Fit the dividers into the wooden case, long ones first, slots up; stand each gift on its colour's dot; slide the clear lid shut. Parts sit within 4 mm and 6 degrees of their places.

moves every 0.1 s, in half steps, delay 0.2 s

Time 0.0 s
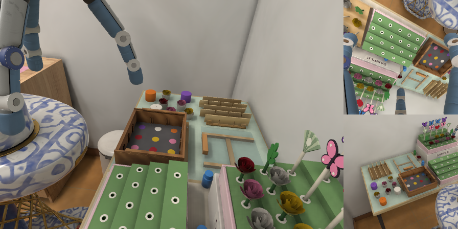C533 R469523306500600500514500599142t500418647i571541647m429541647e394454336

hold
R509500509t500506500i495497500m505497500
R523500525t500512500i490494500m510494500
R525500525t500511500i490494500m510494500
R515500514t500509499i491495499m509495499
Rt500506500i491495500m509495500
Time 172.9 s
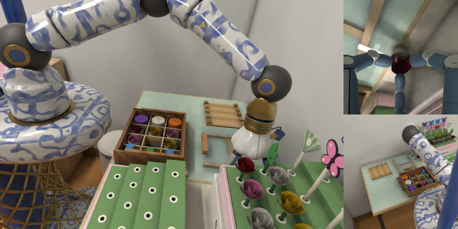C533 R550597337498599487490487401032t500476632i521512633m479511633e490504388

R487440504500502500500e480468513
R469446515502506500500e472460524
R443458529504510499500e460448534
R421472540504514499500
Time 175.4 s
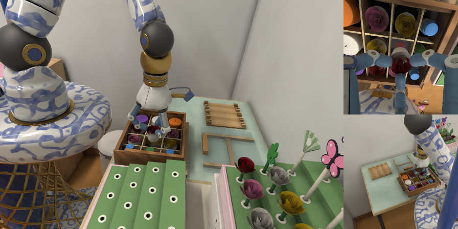C533 R492588367499600501455500410032t500476632i521511633m480512632e450468405

R500528500
R500520500t500503499i493497497m506497497
R498510500t500501500i498499499m502499499
Rt500499500i501500500m499500500
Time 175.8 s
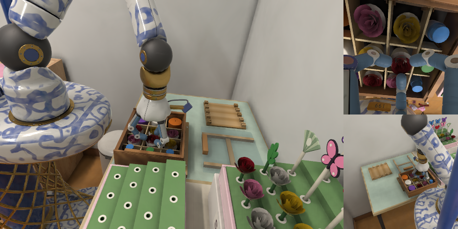C533 R492596367499600501455500410031t500476632i521512633m480513632e457472405

R500500502t500498500i502501500m499501500
Rt500497500m498502500
Rt500498500i502501500m497502500
Ri501501500m498501500
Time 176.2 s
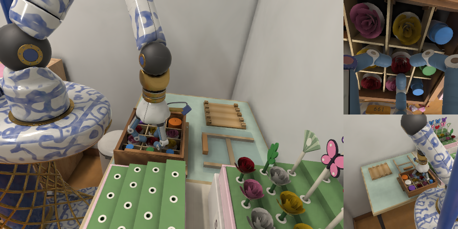C533 R492598367500600501455501410033t500475632i522512633m480513633e458472405

hold
hold
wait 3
R500478498
R500456498
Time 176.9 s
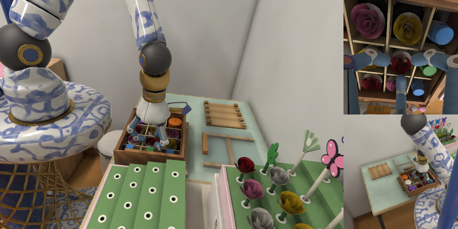C533 R492598367500600501455501411037t500473632i523513633m477514633e458472405

R500446500
R500448502e458480508
R502454500
R500464500498500500500
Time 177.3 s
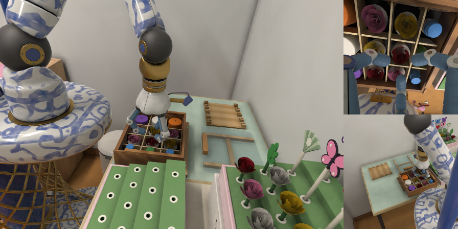C533 R492589367500600501455501411037t500473632i523513633m477514633e452468404

R500478500
hold
hold
hold
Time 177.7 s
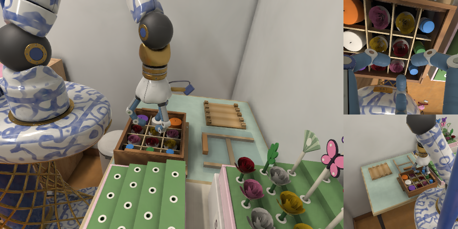C533 R492582367500600500455500411037t500473632i523513633m477514633e445466405

Rt500497502i502502502m497501502
Rt500487510i512507510m487506510
Rt500472515i529517516m470516516
Rt500457512i539522512m461522512
Rt500463505i535520504m466520504
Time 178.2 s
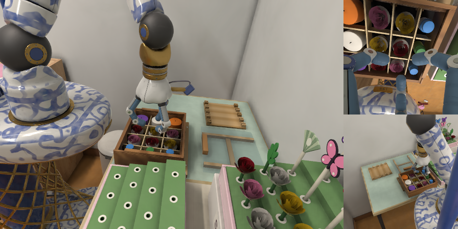C533 R492583367500600500455500411045t500469636i526515636m474516636e445466405

Rt500475499i522513498m479513498
Rt500487498
Rm496502499
Rt500496499
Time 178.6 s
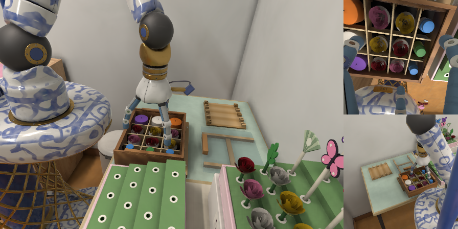C533 R492583367500600500455500411138t500425648i568539648m433539648e445466405

hold
R503500505500502500500t500499500
R515504519498506502500t500501500
R529506535493510505500
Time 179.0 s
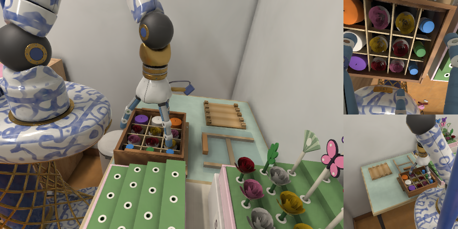C533 R492583367500600500455500410142t500418646i571541647m429541647e445466405

R540508551491516507500t500501500
R544508558491518507500
R535508548493514505500
R523506532496510501500
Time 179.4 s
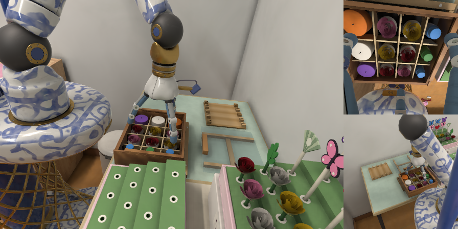C533 R497584374497600496449495414142t500419646i571541647m429541647e447471414

R512502514
R503500505500502500500
hold
hold
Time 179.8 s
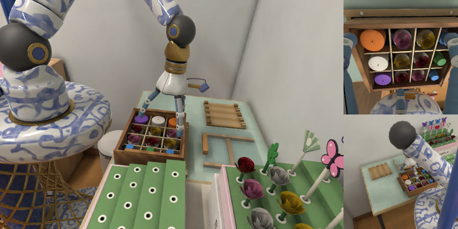C533 R502585381494600492442490419142t500418646i571541647m429541647e449477421

R498512498
R499526496
R498528498
R498522500
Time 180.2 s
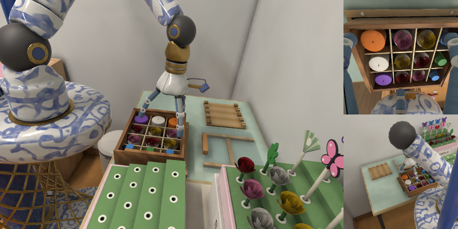C533 R502586381493599492442490419142t500418646i571541647m429541647e450477421

R498514500t500499500
R500510500
R500506498
R498502498t500499500
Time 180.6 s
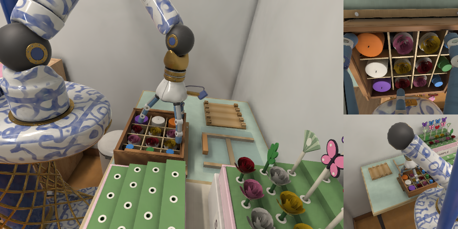C533 R502591381494600492442490419142t500419647i571541647m429541647e452479421

R496500497
R496500497t500499500
hold
hold
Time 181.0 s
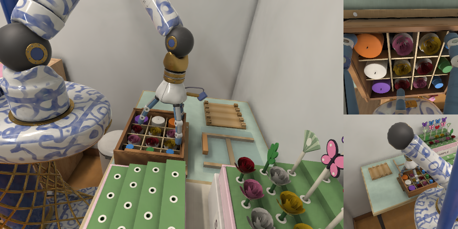C533 R502591380494600493442490419142t500418647i571541647m429541647e453479421

Rt500501500
hold
Rt500502500
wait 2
R498500498
R497500495t500501501
hold
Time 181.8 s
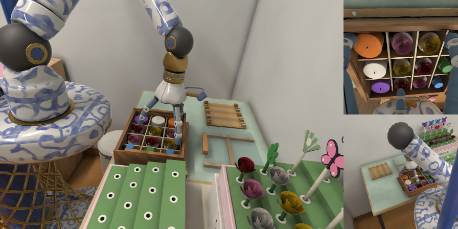C533 R502591380494600493442490419142t500418646i571541647m429541647e453479421

hold
Rt500502501
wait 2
R500488500
R500474500
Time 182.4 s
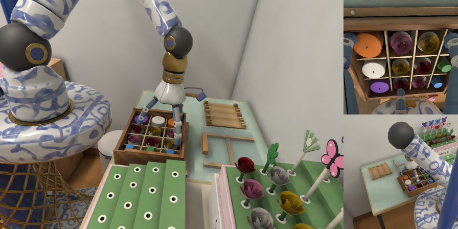C533 R501591380494600493442490419142t500418647i571541647m429541647e453479420

R500468500
R500472500t500499500
R500484500t500499499
hold
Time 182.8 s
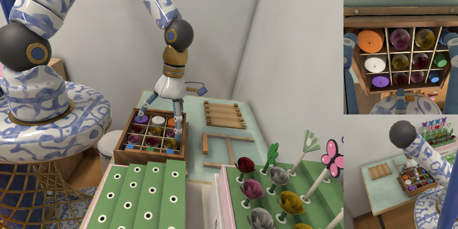C533 R501586379494600492442490419142t500419647i571541647m429541647e450477420

hold
hold
R509490518502484500500t500503500i498499500m503499500e491500505
R518480537502468500500t500509500i493496500m508496500
R531482558504450501500t500512500i490494500m510494500
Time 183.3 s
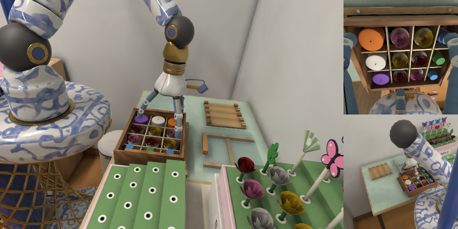C533 R501585379494600492442490419142t500418646i571541647m429541647e449476420

R539488571506436501500t500511500i491495500m509494500
R544494578506430501500t500508500i491495499m509494499
R544496582506428501500t500506500i491495500m509495500
R543498584506428501500t500505500i491495500m510495500
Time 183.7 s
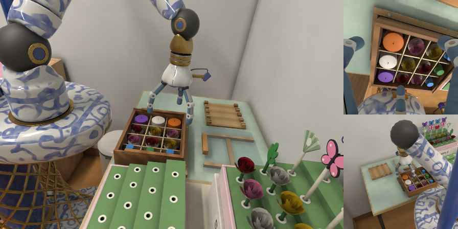C533 R507582391496600493473492404124t500430647i561535647m439535647e447475420

R544500582506428499500t500505500i490494500m511494500
R544500580506428499500t500506500i490494500m510494500e515514506
R544500580504428499500t500508500i490494500m510494500
R544500582504428499500t500508500i490494500m510494500
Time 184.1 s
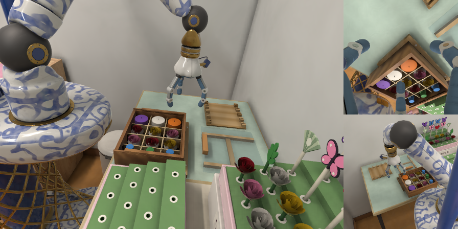C533 R517581408498600495526495403102t500438647i550529647m451529647e449477420

R544500582504428499500t500508500i490494500m510494500
R542502580505428497500t500508500i490494500m510494500
R542504580503428496500t500508500i489494500m511494500
R542506578503432496500t500511500i489494500m511494500
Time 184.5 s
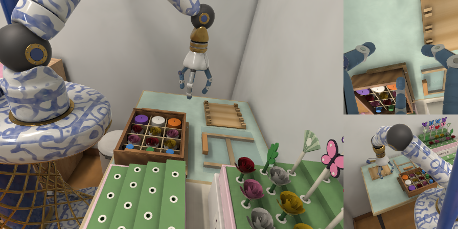C533 R525581423500600496566497425081t500446647i540523647m461522647e454481422

R539508571503438496500t500512500i495497500m505497500
R530512553501452496500t500512500i495497500m504498500
R519514535500466498500t500512500
R509510518500482498500t500502499i495497498m505497498
